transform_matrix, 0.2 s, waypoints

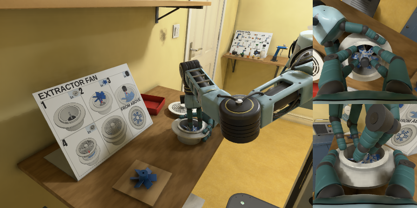R 404 223 43, 39 92 -11, 92 -39 1, 112, tips 20 -68 130, 19 71 129, -19 70 130, -19 -70 129. L 392 231 80, -18 -8 -98, -40 92 0, 33, tips 18 25 131, 19 -25 131, -19 -22 130, -19 22 130. Base. Camera 162 936 520, 45 -77 -45, -85 -52 2
right matrix: 0.034 0.922 0.386 0.404 0.103 -0.387 0.916 0.223 0.994 0.008 -0.109 0.043; gripper: 0.112; thumb: 0.020 -0.068 0.130; index: 0.019 0.071 0.129; middle: -0.019 0.070 0.130; ring: -0.019 -0.070 0.129
left matrix: -0.900 -0.397 -0.177 0.392 -0.389 0.918 -0.079 0.231 0.194 -0.002 -0.981 0.080; gripper: 0.033; thumb: 0.018 0.025 0.131; index: 0.019 -0.025 0.131; middle: -0.019 -0.022 0.130; ring: -0.019 0.022 0.130
base: 0.000 0.000 0.000

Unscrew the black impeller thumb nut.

right matrix: 0.039 0.922 0.385 0.404 0.109 -0.386 0.916 0.224 0.993 0.006 -0.115 0.038; thumb: 0.018 -0.068 0.130
left matrix: -0.939 -0.291 -0.186 0.393 -0.285 0.957 -0.059 0.233 0.195 -0.002 -0.981 0.079; gripper: 0.034; middle: -0.019 -0.024 0.130; ring: -0.019 0.025 0.130
